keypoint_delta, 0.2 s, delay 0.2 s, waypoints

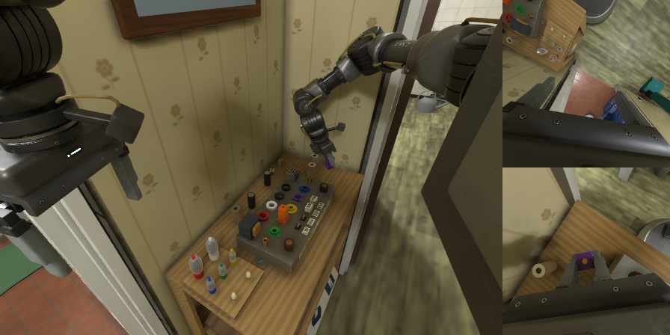R 287 557 813, 43 90 8, 22 -2 -98, 25. L -201 218 205, 0 100 0, -28 0 -96, 110. Base. Camera 671, -3 58 82, 100 6 0

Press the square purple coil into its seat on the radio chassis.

R409477387478505504484504562 L500500500 B500500500
